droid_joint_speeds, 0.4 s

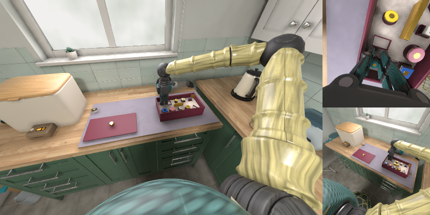R joints 124 48 50 110 -73 -71 -32, 702 -262 83, 0 0 -100, -99 12 0, 21. Torso joints 637. Base. Head -20 42. Camera 129 -30 582, 69 -26 -67, -35 -94 0

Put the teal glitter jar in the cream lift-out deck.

[0.00, 0.00, 0.00, 0.00, 0.00, 0.00, 0.00, 0.68, 0.000, 0.000, 0.000, 0.000, 0.00, 0.00]
